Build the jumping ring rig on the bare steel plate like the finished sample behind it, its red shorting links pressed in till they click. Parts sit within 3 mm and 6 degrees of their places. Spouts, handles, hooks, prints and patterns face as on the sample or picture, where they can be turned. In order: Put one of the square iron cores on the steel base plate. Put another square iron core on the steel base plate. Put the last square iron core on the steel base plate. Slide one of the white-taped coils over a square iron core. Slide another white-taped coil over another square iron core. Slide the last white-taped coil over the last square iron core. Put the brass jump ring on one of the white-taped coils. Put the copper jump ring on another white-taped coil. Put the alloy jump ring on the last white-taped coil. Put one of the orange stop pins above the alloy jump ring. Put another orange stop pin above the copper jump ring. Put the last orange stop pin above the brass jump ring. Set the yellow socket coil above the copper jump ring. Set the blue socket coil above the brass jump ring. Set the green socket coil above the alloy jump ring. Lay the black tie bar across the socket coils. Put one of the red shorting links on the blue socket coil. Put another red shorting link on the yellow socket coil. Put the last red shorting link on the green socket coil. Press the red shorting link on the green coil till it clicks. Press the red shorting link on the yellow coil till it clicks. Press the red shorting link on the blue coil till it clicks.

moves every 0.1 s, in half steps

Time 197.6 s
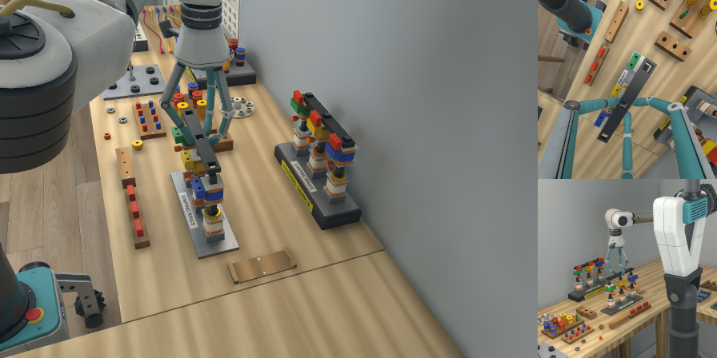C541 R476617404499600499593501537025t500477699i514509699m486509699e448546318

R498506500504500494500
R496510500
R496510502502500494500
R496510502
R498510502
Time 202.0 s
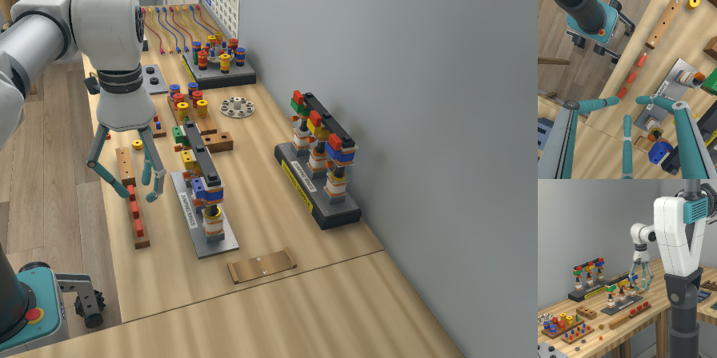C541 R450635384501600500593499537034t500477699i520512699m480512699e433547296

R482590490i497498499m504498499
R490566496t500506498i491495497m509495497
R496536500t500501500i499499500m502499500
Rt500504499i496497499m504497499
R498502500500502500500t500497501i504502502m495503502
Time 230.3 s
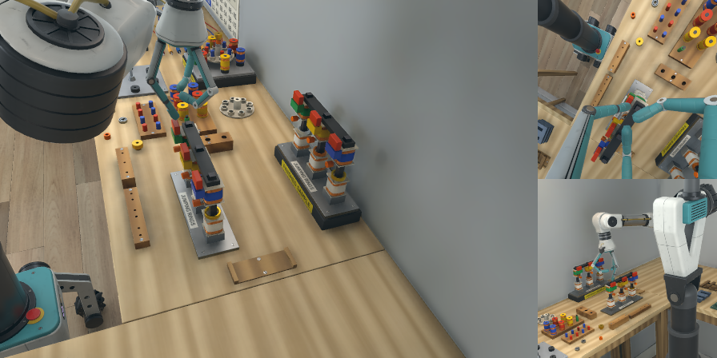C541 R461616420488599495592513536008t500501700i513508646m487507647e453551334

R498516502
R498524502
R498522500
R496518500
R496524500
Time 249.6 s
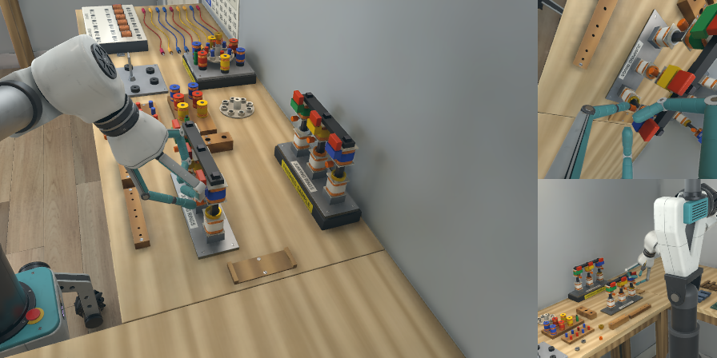C541 R473636381543589516583455532009t500499700i513508646m487508646e424544286

R500496502
R494496500t500502499
R490498498
R484498496t500503499
R480498494
R472498492t500501500
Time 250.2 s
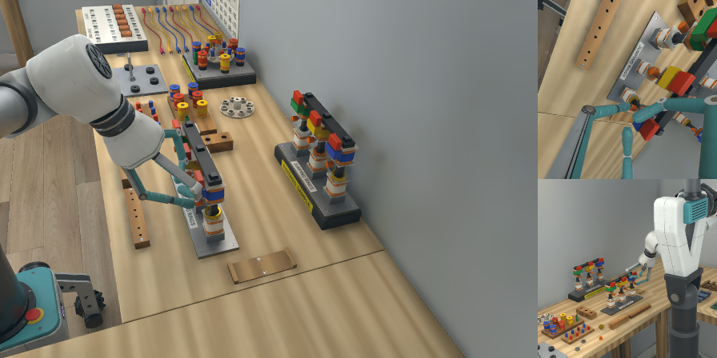C541 R472636381543589516583454532009t500501699i513508646m487508646e423543285

R468498490t500499500
R474498492
hold
hold
hold
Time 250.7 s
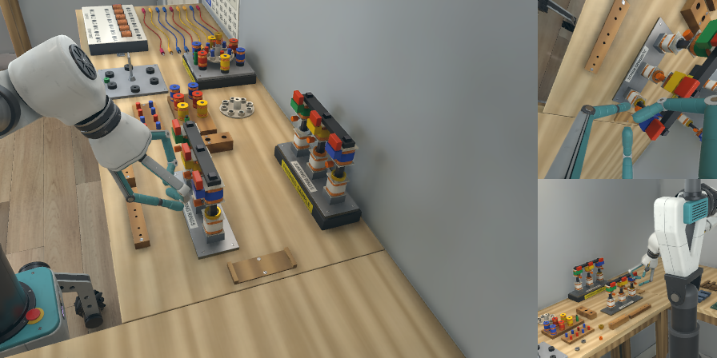C541 R468636379543589516583454532009t500500699i513508646m487508646e422542283

hold
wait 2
R500476494502498506500
R502450488502498514500
R508416478502498524500
R508394474502498530500
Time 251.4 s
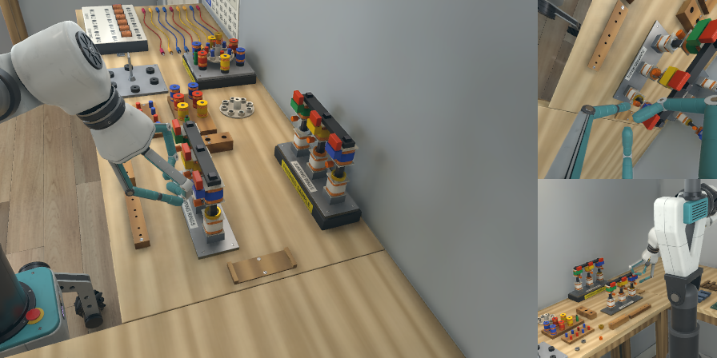C541 R468630377537591517585460533008t500500699i513508646m487508646e421536281

R510382470502496536500
R508378468502496538500
R508380468502496538500
R506386472502496536500
R502406478502496530500
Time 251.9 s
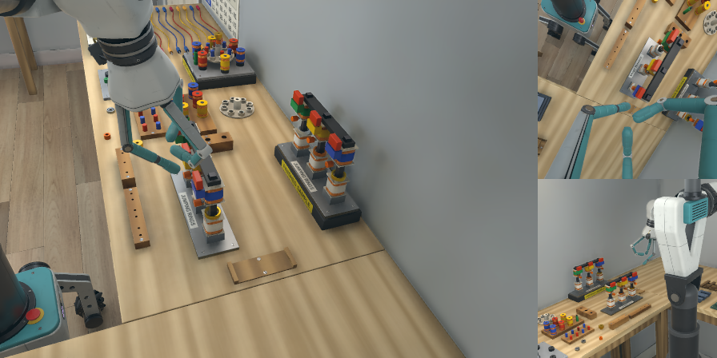C541 R469606370512597519592482534008t500500699i513508646m487508646e419520277

R500430486502498522500
R498460492
R498480498500500506500
hold
hold
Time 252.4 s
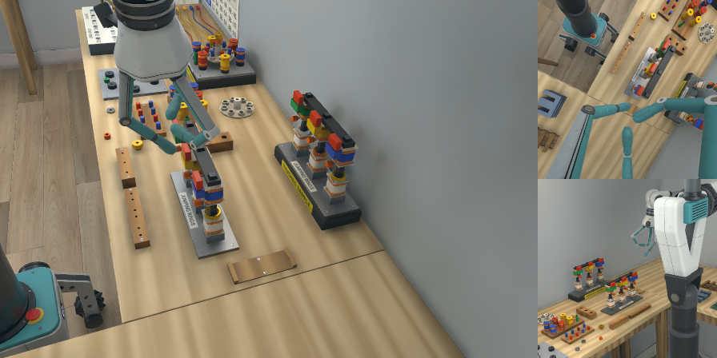C541 R469597368502598520593491535008t500500699i513508646m487508646e419519277

hold
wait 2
Rt500495502i502501505m498501505
Rt500472508i513507528m487507528
Rt500452508i539522548m461522548
Rt500423499i555531542m445532542
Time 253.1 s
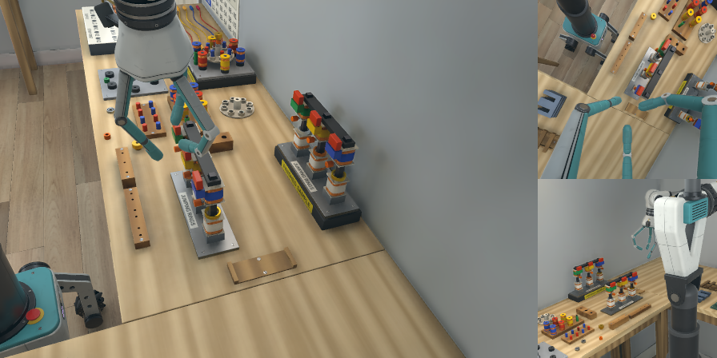C541 R469597368502598520593491535057t500470707i532518680m468518680e419519277

Rt500446496i545526521m455526521
Rt500461492
Ri512507500m488507500
Rt500491497m493504499
hold
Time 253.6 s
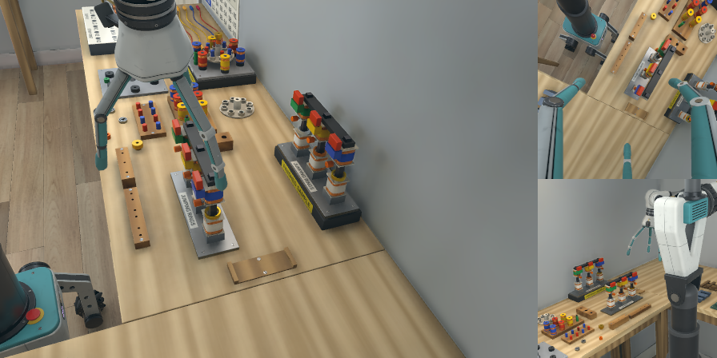C541 R469597368502598520593491535175t500404700i583547700m417548700e419519277

hold
hold
hold
hold
hold
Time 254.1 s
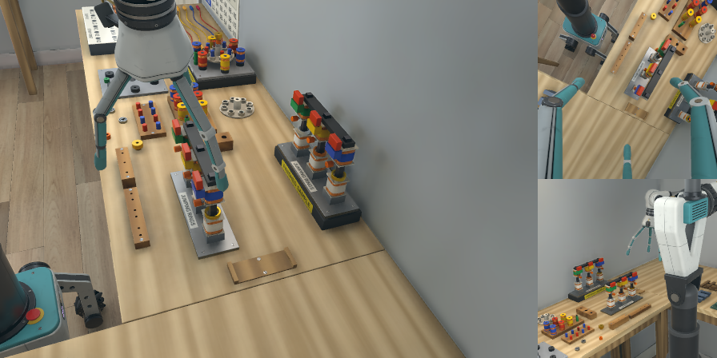C541 R469597368502598520593491535175t500404700i583548700m417548700e419519277

hold
hold
hold
hold
hold
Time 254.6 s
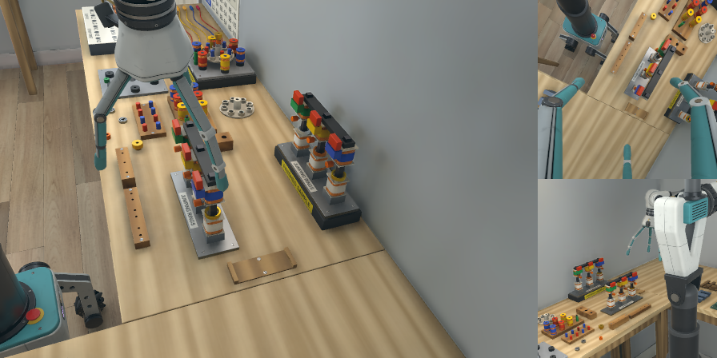C541 R469597368502598520593491535175t500404700i583548700m417548700e419519277

done
